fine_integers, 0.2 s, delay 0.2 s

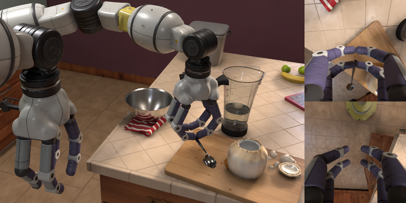R 500 -270 210, 0 0 -100, 26 97 0, 40, tips 30 -33 234, 29 33 234, -29 33 234, -29 -33 235. L 895 98 88, 0 0 -100, 94 34 0, 0, tips 29 12 210, 29 -10 210, -29 -14 210, -29 14 210. Camera 722 -990 816, 2 88 -48, 100 -1 2
50035,-26951,21034,4104,31122,49,3977,2995,-3264,23400,2948,3273,23435,-2948,3296,23421,-2948,-3299,23461,89513,9786,8781,18028,25699,16,0,2915,1233,21016,2948,-1009,20995,-2948,-1432,21044,-2948,1367,21023

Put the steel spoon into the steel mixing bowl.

50019,-26945,21065,4103,31119,40,3993,2996,-3311,23344,2948,3329,23360,-2948,3346,23412,-2948,-3324,23442,89146,9928,9110,18048,25733,-80,0,2915,1235,20922,2948,-801,20881,-2948,-1084,20859,-2948,1153,20906
